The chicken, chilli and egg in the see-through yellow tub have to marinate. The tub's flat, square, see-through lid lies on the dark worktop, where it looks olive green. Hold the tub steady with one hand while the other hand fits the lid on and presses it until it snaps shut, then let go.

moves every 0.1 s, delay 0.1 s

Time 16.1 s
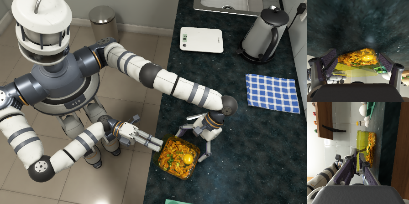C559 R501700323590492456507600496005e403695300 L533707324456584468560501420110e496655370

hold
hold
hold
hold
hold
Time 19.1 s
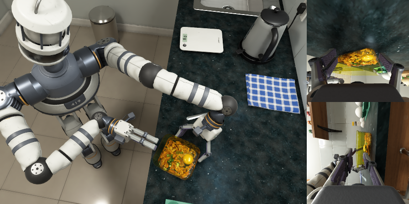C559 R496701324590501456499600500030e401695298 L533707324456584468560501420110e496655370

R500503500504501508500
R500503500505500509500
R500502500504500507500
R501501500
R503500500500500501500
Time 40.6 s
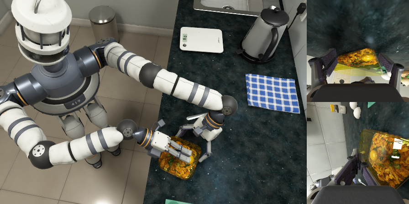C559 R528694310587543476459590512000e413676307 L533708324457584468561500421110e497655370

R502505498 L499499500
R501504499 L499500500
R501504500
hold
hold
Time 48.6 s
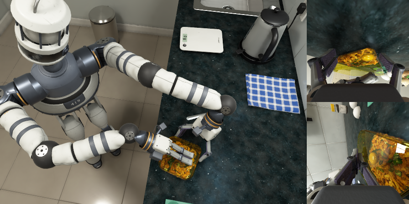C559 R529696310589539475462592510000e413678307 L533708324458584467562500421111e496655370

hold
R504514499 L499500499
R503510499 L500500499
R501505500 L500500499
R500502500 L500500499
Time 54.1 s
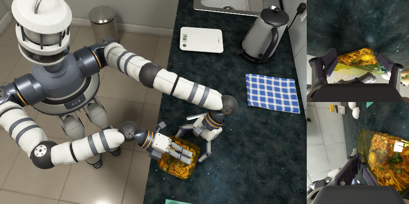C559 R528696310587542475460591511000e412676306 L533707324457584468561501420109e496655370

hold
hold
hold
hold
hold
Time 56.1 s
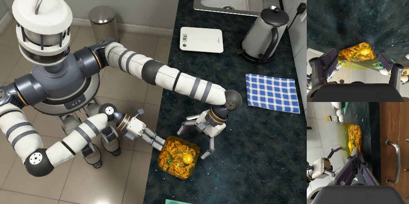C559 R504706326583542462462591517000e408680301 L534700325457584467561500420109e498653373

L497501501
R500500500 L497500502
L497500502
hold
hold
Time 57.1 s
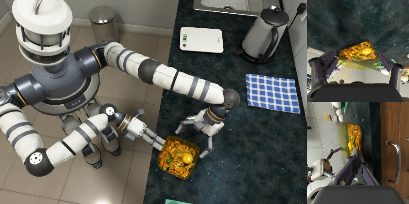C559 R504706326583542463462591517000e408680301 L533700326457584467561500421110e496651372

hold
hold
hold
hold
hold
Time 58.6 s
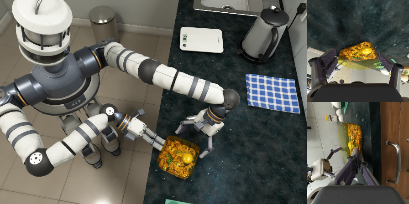C559 R504706326583542463462591517000e408680301 L533700326457584467561500421110e496651372

hold
hold
hold
hold
hold
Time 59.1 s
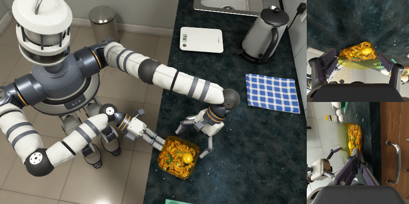C559 R504706326583542463462591517000e408680301 L533700326457584467561500421110e496651372

hold
hold
hold
hold
hold
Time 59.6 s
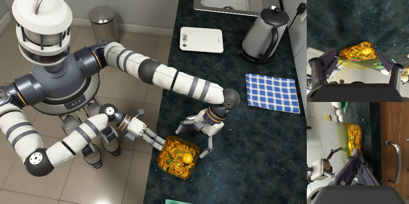C559 R504706326583542463462591517000e408680301 L533700326457584467561500421110e496651372

hold
hold
hold
hold
hold
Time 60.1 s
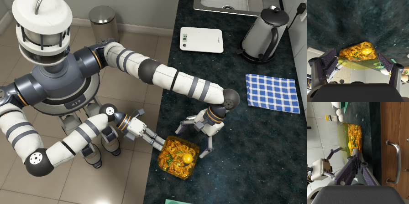C559 R504706326583542463462591517000e408680301 L533700326457584467561500421110e496651372

hold
hold
hold
hold
hold
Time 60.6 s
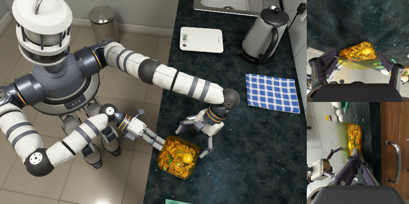C559 R504706326583542463462591517000e408680301 L533700326457584467561500421110e496651372

hold
hold
hold
hold
hold
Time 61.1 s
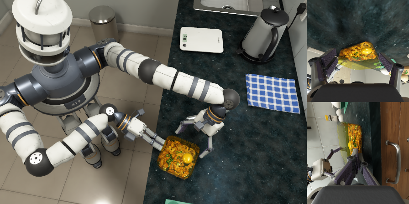C559 R504706326583542463462591517000e408680301 L533700326457584467561500421110e496651372

hold
hold
hold
hold
hold
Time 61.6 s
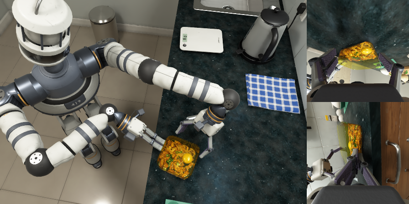C559 R504706326583542463462591517000e408680301 L533700326457584467561500421110e496651372

hold
hold
hold
hold
hold
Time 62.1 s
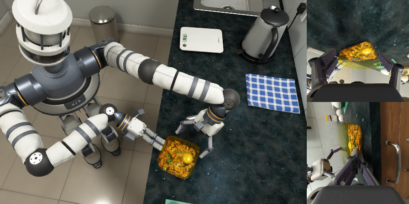C559 R504706326583542463462591517000e408680301 L533700326457584467561500421110e496651372

hold
hold
hold
hold
hold
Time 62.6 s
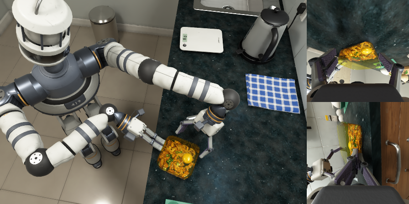C559 R504706326583542463462591517000e408680301 L533700326457584467561500421110e496651372

hold
hold
hold
hold
hold
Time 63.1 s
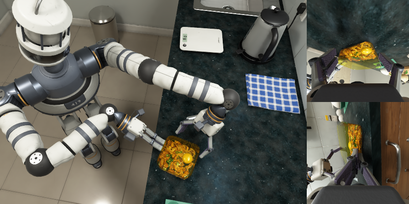C559 R504706326583542463462591517000e408680301 L533700326457584467561500421110e496651372

hold
hold
hold
hold
hold
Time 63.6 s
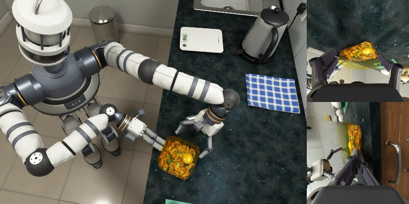C559 R504706326582542462461591518000e408680301 L533700326457584468561500420109e496651372

hold
hold
hold
hold
hold
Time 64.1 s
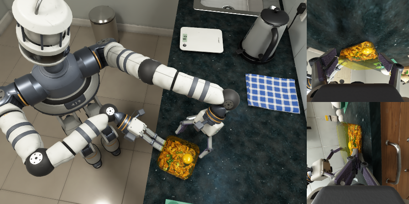C559 R504706326582542462461591518000e408680301 L533700326457584468561501420109e496651372

hold
hold
hold
hold
hold
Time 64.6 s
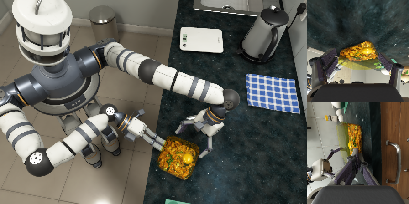C559 R504706326582542463461591518000e408680301 L533700326457584468561501420109e496651372

hold
hold
hold
hold
hold
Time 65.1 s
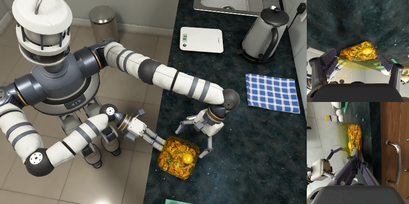C559 R504706326582542463461591518000e408680301 L533700326457584468561501420109e496651372

hold
hold
hold
hold
hold
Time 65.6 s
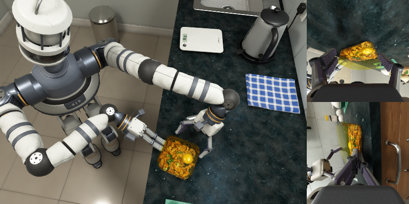C559 R504706326582542463461591518000e408680301 L533700326457584468561501420109e496651372

hold
hold
hold
hold
hold
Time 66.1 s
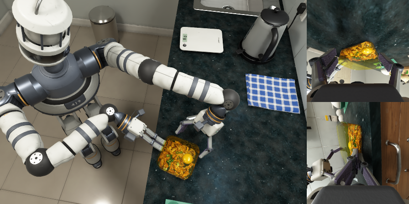C559 R504706326582542463461591518000e408680301 L533700326457584468561501420109e496651372

hold
hold
hold
hold
hold
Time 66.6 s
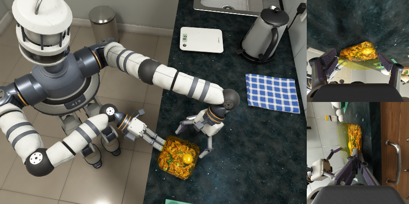C559 R504706326582542463461591518000e408680301 L533700326457584468561501420109e496651372

hold
hold
hold
hold
hold
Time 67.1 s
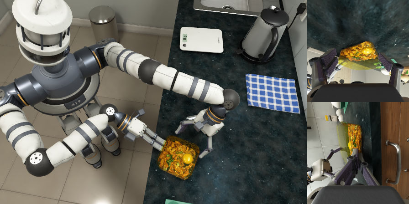C559 R504706326582542463461591518000e408680301 L533700326457584468561501420109e496651372

hold
hold
hold
hold
hold
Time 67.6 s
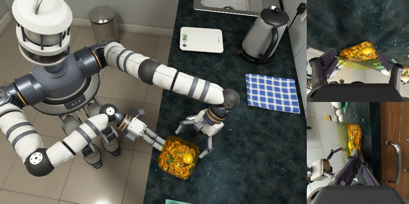C559 R504706326582542463461591518000e408680301 L533700326457584468561501420109e496651372

L500499500
L500498500
L500498500
L500498500
L501497500
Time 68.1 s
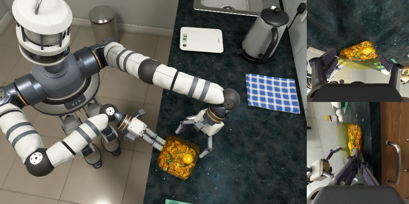C559 R504706326582542463461591518000e408680301 L533700326457584468561501420109e496651372

L501497500
hold
hold
hold
hold
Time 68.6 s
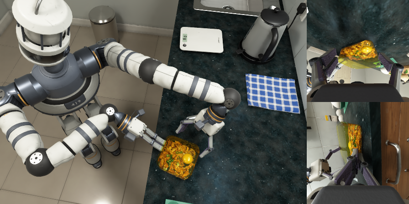C559 R504706326582542463461591518000e408680301 L533699326457584468561501420109e496651372

hold
hold
hold
hold
hold
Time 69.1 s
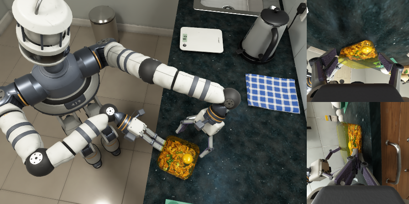C559 R504706326582542463461591518000e408680301 L533699326457584468561501420109e496651372

hold
hold
hold
hold
hold
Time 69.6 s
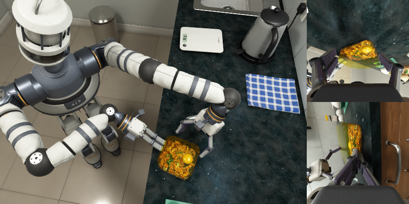C559 R504706326582542463461591518000e408680301 L533699326457584468561501420109e496651372

hold
hold
hold
hold
hold
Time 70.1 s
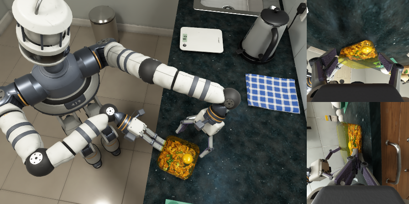C559 R504706326582542463461591518000e408680301 L533699326457584468561501420109e496651372

hold
hold
hold
hold
hold
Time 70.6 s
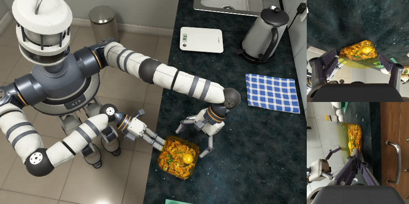C559 R504706326582542463461591518000e408680301 L533699326457584468561501420109e496651372

hold
hold
hold
hold
hold
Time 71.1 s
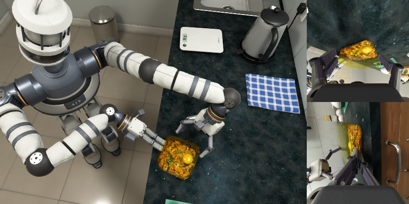C559 R504706326582542463461591518000e408680301 L533699326457584468561501420109e496651372

hold
hold
hold
hold
hold
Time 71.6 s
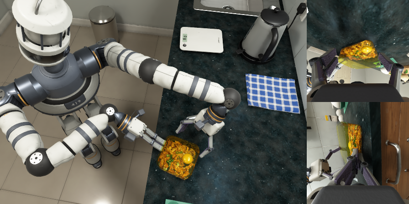C559 R504706326582542463461591518000e408680301 L533699326457584468561501420109e496651372

hold
hold
hold
hold
hold
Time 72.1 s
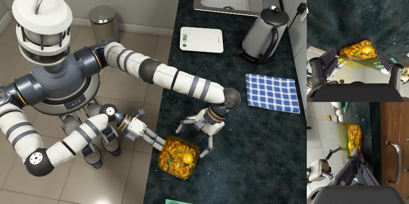C559 R504706326582542463461591518000e408680301 L533699326457584468561501420109e496651372

hold
hold
hold
hold
hold
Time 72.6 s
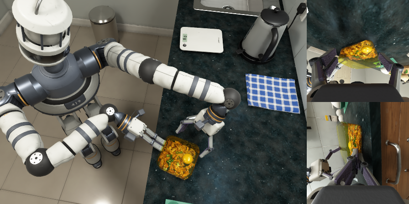C559 R504706326582542463461591518000e408680301 L533699326457584468561501420109e496651372

hold
hold
hold
hold
hold
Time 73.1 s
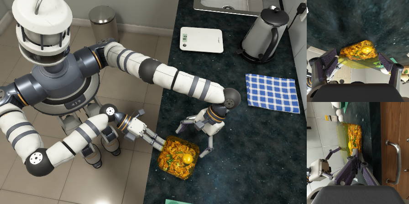C559 R504706326582542463461591518000e408680301 L533699326457584468561501420109e496651372

hold
hold
hold
hold
hold
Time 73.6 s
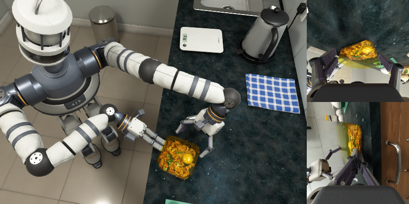C559 R504706326582542463461591518000e408680301 L533699326457584468561501420109e496651372

hold
hold
hold
hold
hold
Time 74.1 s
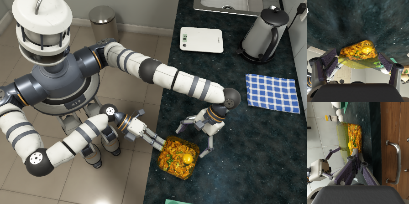C559 R504706326582542463461591518000e408680301 L533699326457584468561501420109e496651372

hold
hold
hold
hold
hold
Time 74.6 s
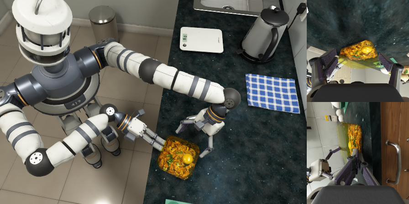C559 R504706326582542463461591518000e408680301 L533699326457584468561501420109e496651372

hold
hold
hold
hold
hold
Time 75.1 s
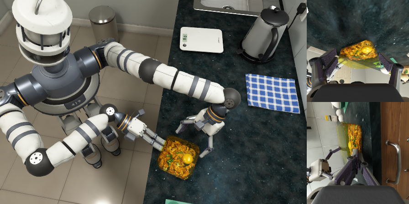C559 R504706326582542463461591518000e408680301 L533699326457584468561501420109e496651372

hold
hold
hold
hold
hold
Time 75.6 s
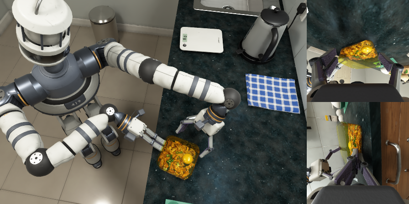C559 R504706326582542463461591518000e408680301 L533699326457584468561501420109e496651372

hold
hold
hold
hold
hold
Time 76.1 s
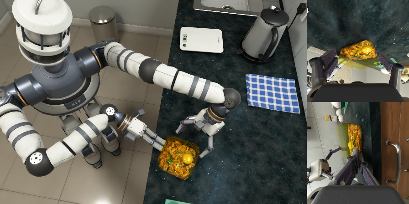C559 R504706326582542463461591518000e408680301 L533699326457584468561501420109e496651372

hold
hold
hold
hold
hold
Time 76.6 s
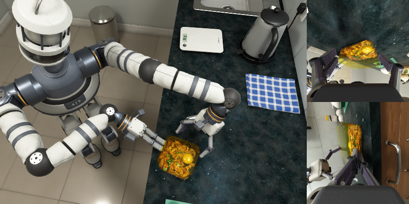C559 R504706326582542463461591518000e408680301 L533699326457584468561501420109e496651372

hold
hold
hold
hold
hold
